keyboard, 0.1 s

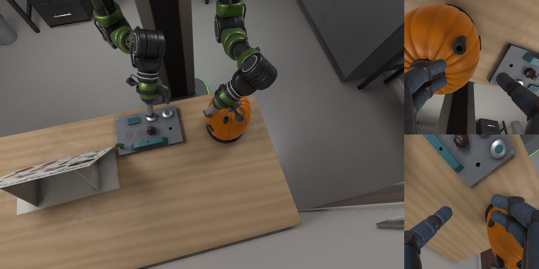R -144 688 364, 10 99 -5, 34 1 94, 49, tips 0 -34 146, 12 32 146, -12 32 147. L 68 700 357, -10 99 12, -89 -3 -45, 62, tips 0 40 145, 12 -39 147, -12 -39 146. Base. Camera 959, 0 93 36, 100 -1 0

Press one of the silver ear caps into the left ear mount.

R> a18 r5 s15 i1 j1 x1 L> a21 f10 w6 k1 e3
